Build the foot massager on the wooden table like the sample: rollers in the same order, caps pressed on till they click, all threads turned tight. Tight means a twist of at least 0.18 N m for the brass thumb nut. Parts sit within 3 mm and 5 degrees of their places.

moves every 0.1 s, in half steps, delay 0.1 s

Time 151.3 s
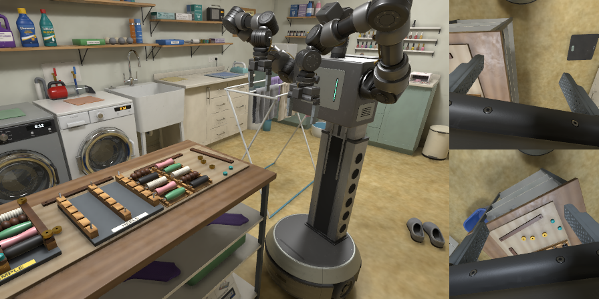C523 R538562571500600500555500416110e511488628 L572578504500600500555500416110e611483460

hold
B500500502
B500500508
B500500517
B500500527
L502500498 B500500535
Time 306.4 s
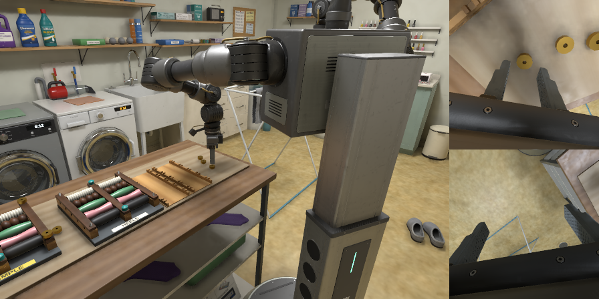C523 R593535542500600500407500464110e655460557 L486633523500600500494500600040e440536496

hold
hold
hold
L498508500500506500500
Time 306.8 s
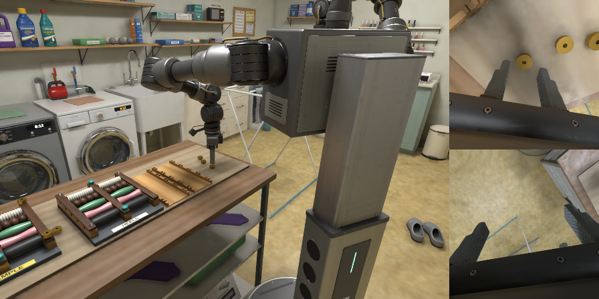C523 R594535542500600500407500464110e655460557 L486633523500600501494499600040e440536495

L498518500500512500500
L500534500
L502544500
L502536500
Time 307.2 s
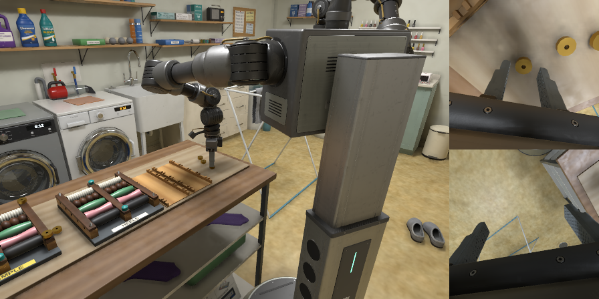C523 R593535542500600500407500464110e655460557 L486639523500600500500500600040e441540495

L500520500
hold
hold
hold
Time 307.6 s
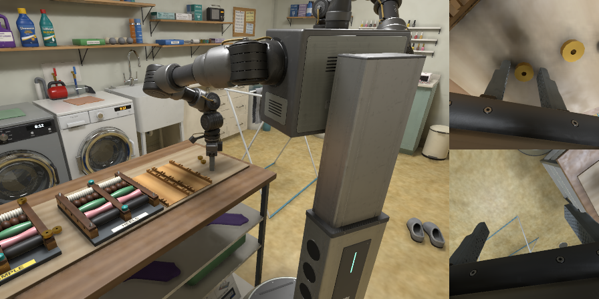C523 R593535542500600500407500464110e655460557 L486641523500600500500500600040e441542495

L500500500500500500460
hold
hold
hold
hold
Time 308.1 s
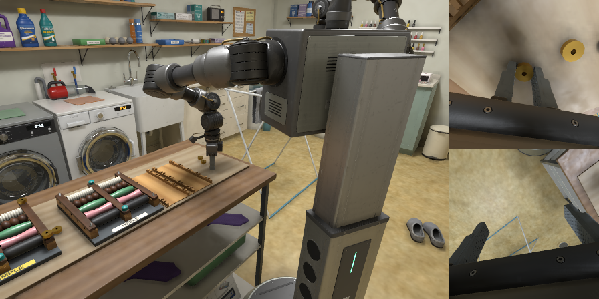C523 R593535542500600500407500464110e655460557 L486641523500600500500500600024e441542495

hold
L500500500
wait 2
L500484500
L500464498500496500500
L497434496500476500500
L491414486500452500500
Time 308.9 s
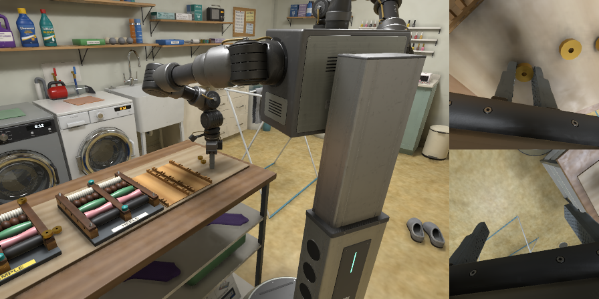C523 R593535542500600500407500464110e655460557 L486637523500600501497499600024e440538495

L473416459500426500500e461444461
L454438426498412498500e450446435
L441466404498404498500e443456414
L436482399500402498500e446472397
